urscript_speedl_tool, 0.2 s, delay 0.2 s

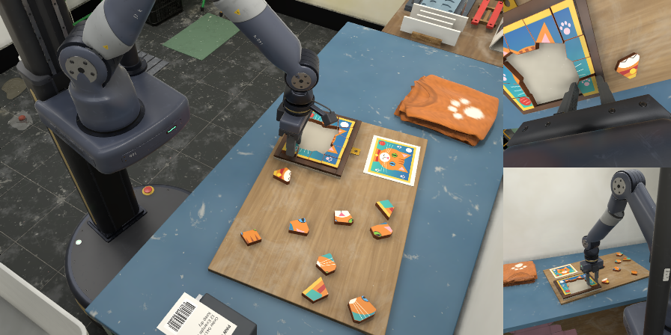R 105 753 738, 0 100 0, -40 0 -92, 36. Base. Camera 798, 0 75 66, 100 0 0

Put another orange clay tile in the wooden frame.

speedl(in_tool([-0.001, 0.000, 0.004, 0.00, 0.00, 0.00]), a=5)
rq_move(180)
set_base([0.000, 0.000, 0.00])
